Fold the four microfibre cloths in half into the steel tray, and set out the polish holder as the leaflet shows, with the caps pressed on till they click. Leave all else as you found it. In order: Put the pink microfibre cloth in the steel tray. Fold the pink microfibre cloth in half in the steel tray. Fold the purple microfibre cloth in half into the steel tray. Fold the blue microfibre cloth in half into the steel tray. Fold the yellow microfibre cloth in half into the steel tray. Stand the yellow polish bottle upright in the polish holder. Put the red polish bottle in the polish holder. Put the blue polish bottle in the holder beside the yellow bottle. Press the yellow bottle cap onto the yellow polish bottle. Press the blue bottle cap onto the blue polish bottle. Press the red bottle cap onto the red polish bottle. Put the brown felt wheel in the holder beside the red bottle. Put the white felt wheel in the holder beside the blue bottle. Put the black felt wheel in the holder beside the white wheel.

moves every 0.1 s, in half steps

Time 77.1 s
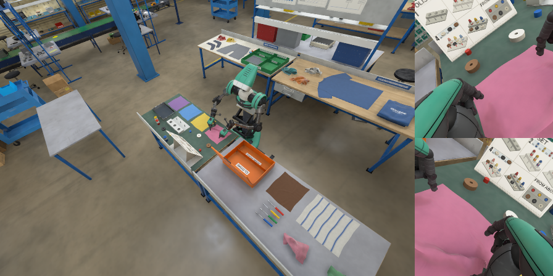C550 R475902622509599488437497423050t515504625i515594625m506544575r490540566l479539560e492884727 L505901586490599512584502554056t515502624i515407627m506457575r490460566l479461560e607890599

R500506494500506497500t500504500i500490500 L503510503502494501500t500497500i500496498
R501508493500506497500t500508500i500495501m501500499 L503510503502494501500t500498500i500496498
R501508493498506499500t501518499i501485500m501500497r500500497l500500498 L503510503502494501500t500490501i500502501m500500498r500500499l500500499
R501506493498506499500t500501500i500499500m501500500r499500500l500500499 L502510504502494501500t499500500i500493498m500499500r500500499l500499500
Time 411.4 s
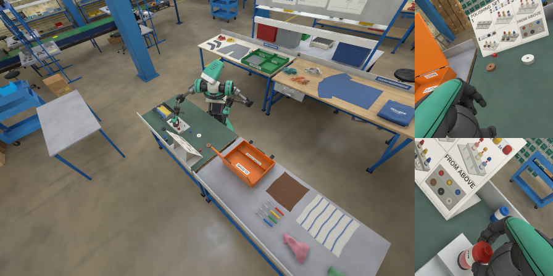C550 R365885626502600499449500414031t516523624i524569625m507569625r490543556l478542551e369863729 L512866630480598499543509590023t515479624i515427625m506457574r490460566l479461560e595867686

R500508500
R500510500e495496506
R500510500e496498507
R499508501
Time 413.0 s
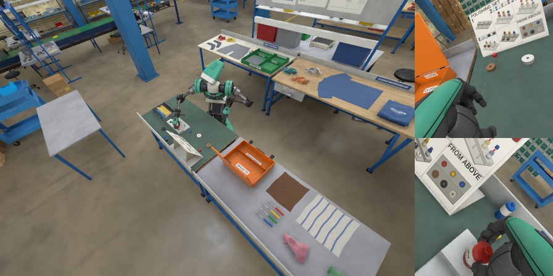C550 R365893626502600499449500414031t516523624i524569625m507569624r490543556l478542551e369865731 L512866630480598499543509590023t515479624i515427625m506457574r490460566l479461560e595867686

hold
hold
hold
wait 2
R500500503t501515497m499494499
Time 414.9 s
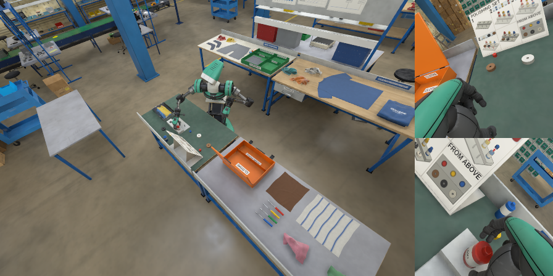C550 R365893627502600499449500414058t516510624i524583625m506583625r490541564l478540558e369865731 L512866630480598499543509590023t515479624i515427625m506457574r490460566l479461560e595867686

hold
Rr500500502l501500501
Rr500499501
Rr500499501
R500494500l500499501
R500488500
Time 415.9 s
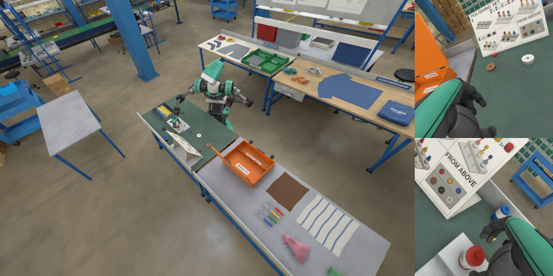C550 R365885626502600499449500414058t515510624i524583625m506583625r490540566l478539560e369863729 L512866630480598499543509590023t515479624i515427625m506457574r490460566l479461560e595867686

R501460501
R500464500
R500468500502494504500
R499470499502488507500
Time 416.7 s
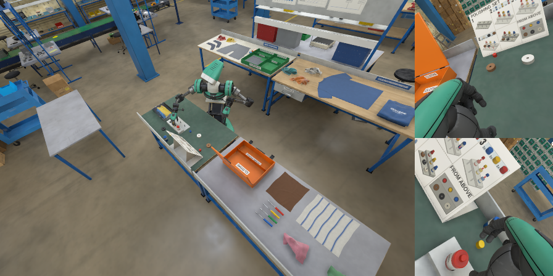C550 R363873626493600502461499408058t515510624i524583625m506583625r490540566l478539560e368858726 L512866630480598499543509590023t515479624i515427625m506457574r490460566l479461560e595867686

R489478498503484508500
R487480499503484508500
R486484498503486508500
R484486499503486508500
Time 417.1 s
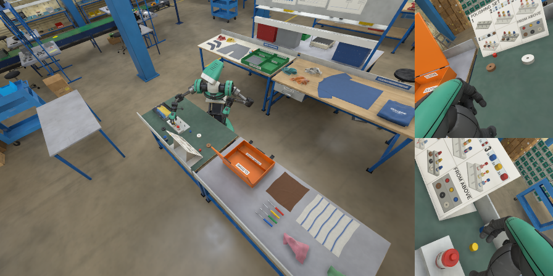C550 R360869626486599503472499404058t515510624i524583625m506583625r490540566l478539560e368856724 L512866630480598499543509590023t515479624i515427625m506457574r490460566l479461560e595867686

R487490499502488507500
R492494500502494504500
R497496500500496503500
R500498500
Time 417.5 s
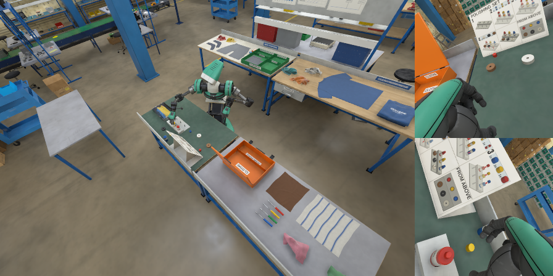C550 R358867626483598503477499403058t515510624i524583625m506583625r490540566l478539560e367855724 L512866630480598499543509590023t515479624i515427625m506457574r490460566l479461560e595867686

hold
hold
R499500501
R497500503
R495498506500502500500 B501501502
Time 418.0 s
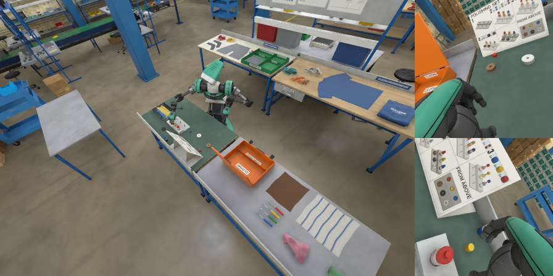C550 R358868626483598503477499403058t515510624i524583625m506583625r490540566l478539560e367855725 L512866630480598499543509590023t515479624i515427625m506457574r490460566l479461560e595867686

R492498509 B501502504
R492500512501502501500 B502502505
R489500515501502501500 B502502505
R484500520500504500500 B502503506
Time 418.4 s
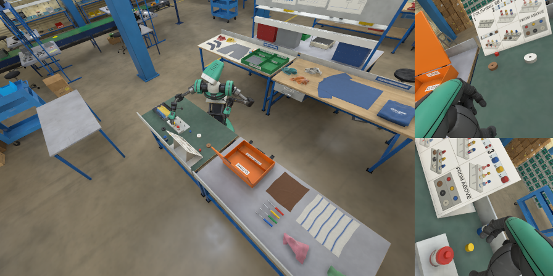C550 R358868626482598504477500403058t515510624i524583625m506583625r490540566l478539560e367855724 L514866629480598499541509591023t515479624i515427625m506457574r490460566l479461560e597867686

R481500523 B502503507
R481498526500502500500 B503504509
R477498527500504500500 B504504510
R475502529501506499500 B504505511
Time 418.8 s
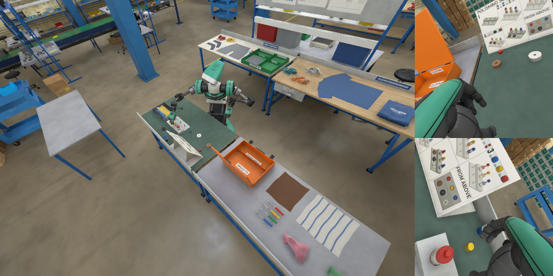C550 R358868626483598504477499403058t515510624i524583625m506583625r490540566l478539560e367854725 L519866628480598499539509592023t515479624i515427625m506457574r490460566l479461560e600867687

R473500533 B504505511
R472498537500504500500 B505505512
R470498538500506500500 B505505513
R468500539500506500500 B505506514
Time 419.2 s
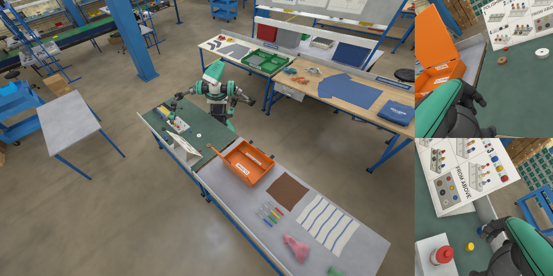C550 R358868626483598504477500403058t515510624i524583625m506583625r490540566l478539560e367851726 L525866626481598498535509593023t515479624i515427625m506457574r490460566l479461560e604867689

R466500540500506500500 B505506514
R466500543500506500500e486456556 B505507514
R465500545500506500500 B505507515
R463500546501506499500 B506507515
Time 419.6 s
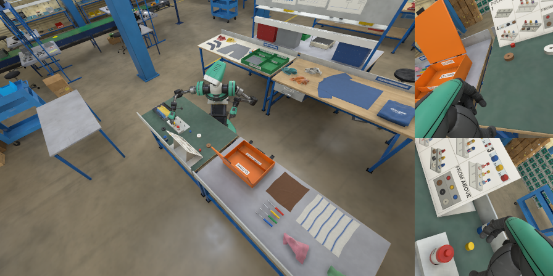C550 R358868627483598503477499403058t515510624i524583625m506583625r490540566l478539560e367842730 L533866625481598497531509595023t515479624i515427625m506457574r490460566l479461560e608867691

R464498544500506500500 B506506516
R464500544500506500500 B506507516
R464500545500506500500 B505507516
R465498546500508500500 B505507515
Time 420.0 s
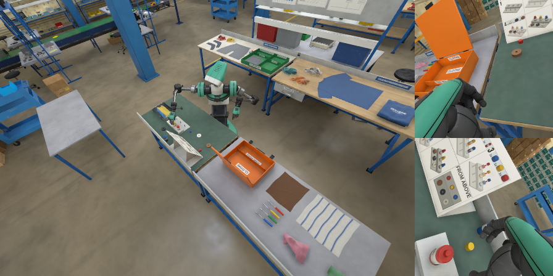C550 R358868626482598504477499403058t515510624i524583625m506583625r490540566l478539560e371824733 L541866624481598496527509596023t515479624i515427625m506457574r490460566l479461560e613867693

R465498546502508499500 B506507515
R463498546502506499500 B506507515
R462500543500506500500 B505506515
R466500542500506500500 B505506515
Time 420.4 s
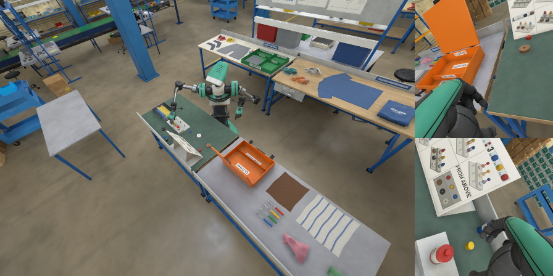C550 R357868627483598504477500403058t515510624i524583625m506583625r490540566l478539560e377813733 L549866624481598495522509597023t515479624i515427625m506457574r490460566l479461560e618867696

R466498542500506500500 B505506515
R469500539500506500500 B505506514
R472500536500506500500 B505506513
R473500535 B505506512
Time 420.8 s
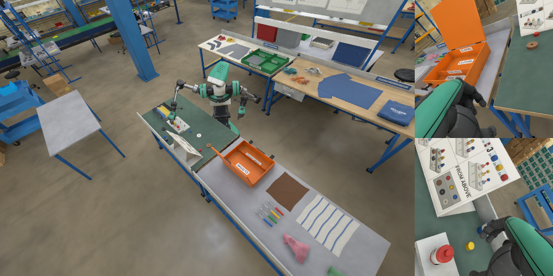C550 R358868627483598504476499403058t515510624i524583625m506583625r490540566l478539560e382808732 L556866623481598495518509598023t515479624i515427625m506457574r490460566l479461560e622867699

R473500532500504500500 B504505511
R474498531500504500500 B504504511
R476500529500504500500 B503504510
R478500525500504500500 B503504509
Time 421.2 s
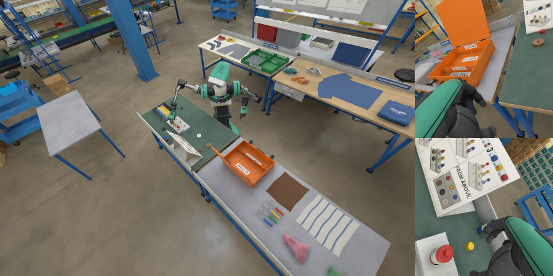C550 R357868627483598503477499403058t515510624i524583625m506583625r490540566l478539560e386806731 L561866624481598494515509598023t515479624i515427625m506457574r490460566l479461560e625867701

R483500522 B503504507
R485498518501504502500 B503503506
R488498514 B502502506
R489500513502502499500 B501502505
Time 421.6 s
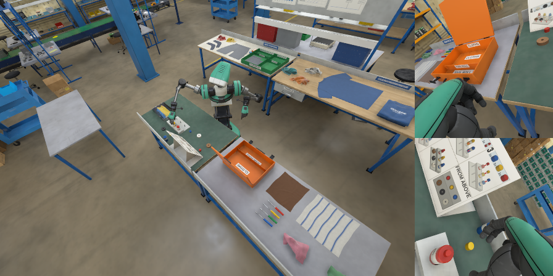C550 R358868627482598504477500403058t515510624i524583625m506583625r490540566l478539560e388805730 L565866624481598494513509599023t515479624i515427625m506457574r490460566l479461560e627867702

R490500510 B501501503
B501501502
R499500503
hold
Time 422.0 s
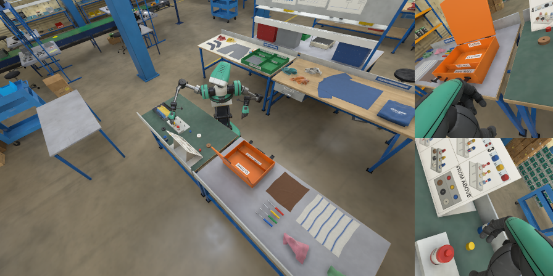C550 R358868627483598504477500403058t515510624i524583625m506583625r490540566l478539560e389805729 L566866624482598493513509599023t515479624i515427625m506457574r490460566l479461560e628867703

hold
hold
E493500
E473500
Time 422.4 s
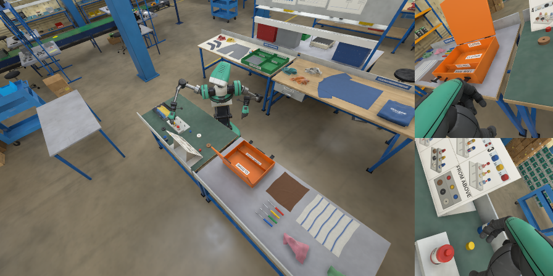C550 R358868627483598504477500403058t515510624i524583625m506583625r490540566l478539560e389805729 L566866624482598493513509599023t515479624i515427625m506457574r490460566l479461560e628867703

E448500
E434500
E441500
hold
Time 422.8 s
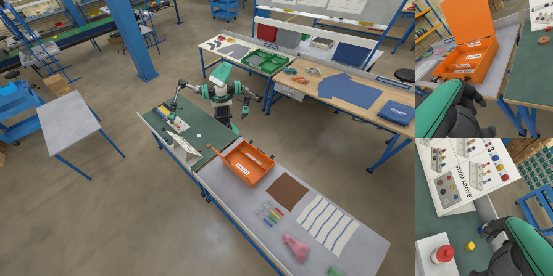C550 R358868627483598504477500403058t515510624i524583625m506583625r490540566l478539560e389805729 L566866624482598493513509599023t515479624i515427625m506457574r490460566l479461560e628867703

hold
hold
hold
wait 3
R499498499
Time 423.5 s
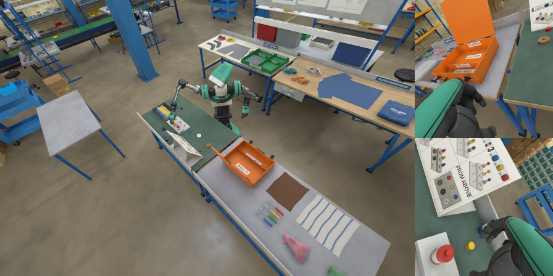C550 R358868627483598504477500403058t515510624i524583625m506583625r490540566l478539560e389805729 L566866624482598493513509599023t515479624i515427625m506457574r490460566l479461560e628867703

R496496496500496503500
R491494492500494503500
R487492490500492506500
R486492489500490506500
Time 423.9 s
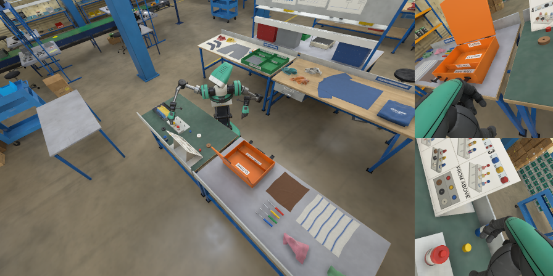C550 R356866625480598503482500402058t515510624i524583625m506583625r490540566l478539560e388806728 L566866624482598493513509599023t515479624i515427625m506457574r490460566l479461560e628867703

R485494486500490506500
R487494485500492506500
R488494486500490506500
R488494486500490506500
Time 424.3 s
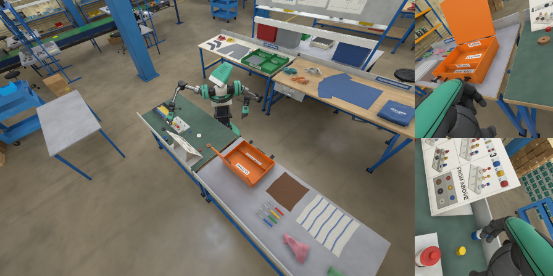C550 R353865622476597502489499401058t515510624i524583625m506583625r490540566l478539560e387809726 L566866624482598493513509599023t515479624i515427625m506457574r490460566l479461560e628867703

R485494486500490506500
R488496486500490506500
R488496486499490507500
R488496486499490507500
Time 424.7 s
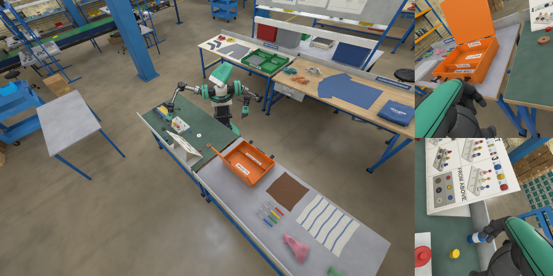C550 R350864619471596500496499400058t515510624i524583625m506583625r490540566l478539560e385811723 L566866624482598493513509599023t515479624i515427625m506457574r490460566l479461560e628867703

R488496486500492506500
R488498486500490506500
R488500486500490506500
R488498486500490506500
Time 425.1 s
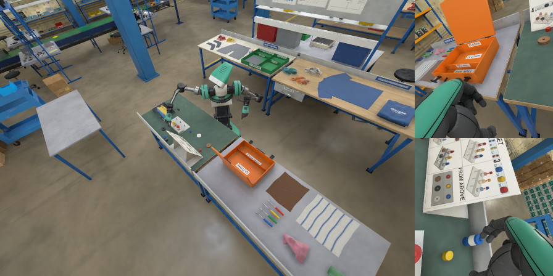C550 R347864615468595498503499400058t515510624i524583625m506583625r490540566l478539560e384814721 L566866624482598493513509599023t515479624i515427625m506457574r490460566l479461560e628867703

R488498486500490506500
R488498486500490506500
R491500486500490506500
R491500486499490507500
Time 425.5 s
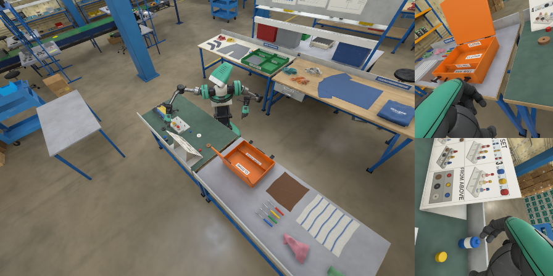C550 R345864612464593496511500401058t515510624i524583625m506583625r490540566l478539560e383817718 L566866624482598493513509599023t515479624i515427625m506457574r490460566l479461560e628867703

R490500485499490507500
R490500485499490507500
R492502485499490507500
R491502483497488509500
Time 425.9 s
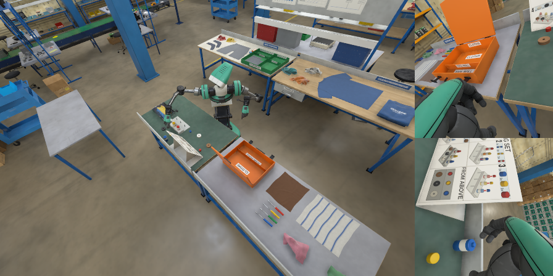C550 R343864609459591492519500402058t515510624i524583625m506583625r490540566l478539560e382820715 L566866624482598493513509599023t515479624i515427625m506457574r490460566l479461560e628867703

R492504482497488506500
R494506483497488506500
R494508483499488507500
R494508483499490507500
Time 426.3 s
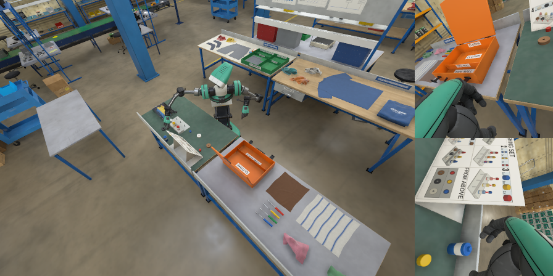C550 R341866605456589487527500404058t515510624i524583625m506583625r490540566l478539560e382823712 L566866624482598493513509599023t515479624i515427625m506457574r490460566l479461560e628867703

R495508482499490507500
R494508483496488507500
R495510485497488506500
R495510485499488507500
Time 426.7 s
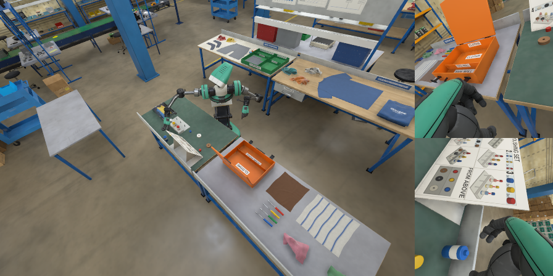C550 R340868601453587482536500407058t515510624i524583625m506583625r490540566l478539560e381826709 L566866624482598493513509599023t515479624i515427625m506457574r490460566l479461560e628867703

R497508486499490507500
R495508487497492506500
R494510489497494503500
R495512490499496501500
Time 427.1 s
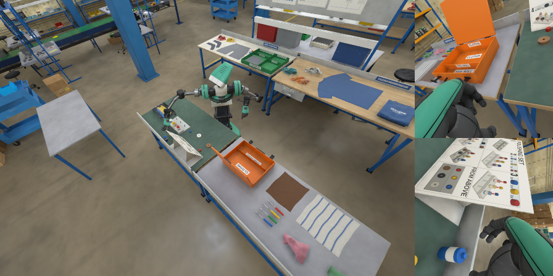C550 R339870598451585478541500409058t515510624i524583625m506583625r490540566l478539560e381829707 L566866624482598493513509599023t515479624i515427625m506457574r490460566l479461560e628867703

R495514490500496500500
R497514489
R497516489499498501500
R495516490499498501500
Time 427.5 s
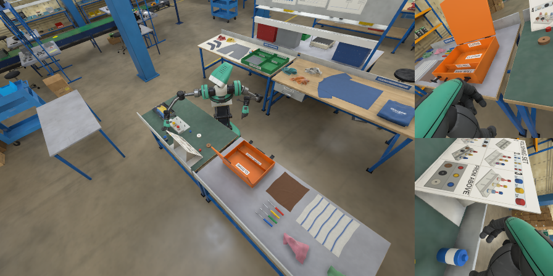C550 R338873596451584477543500410058t515510624i524583625m506583625r490540566l478539560e382831704 L566866624482598493513509599023t515479624i515427625m506457574r490460566l479461560e628867703

R497518492
R497518492500498500500
R496518493500496503500
R498512496
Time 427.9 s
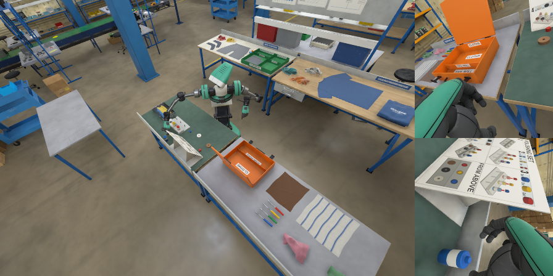C550 R337877594451584476545500411058t515510624i524583625m506583625r490540566l478539560e382834702 L566866624482598493513509599023t515479624i515427625m506457574r490460566l479461560e628867703

R499508499
hold
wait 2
R500500500
R499502499
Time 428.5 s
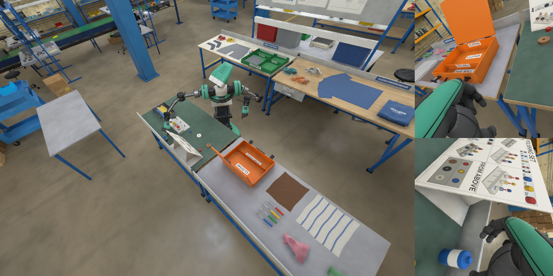C550 R337878594451584476545500411058t515510624i524583625m506583625r490540566l478539560e382834702 L566866624482598493513509599023t515479624i515427625m506457574r490460566l479461560e628867703

R497506497
R496508499
R496510499
R496510499
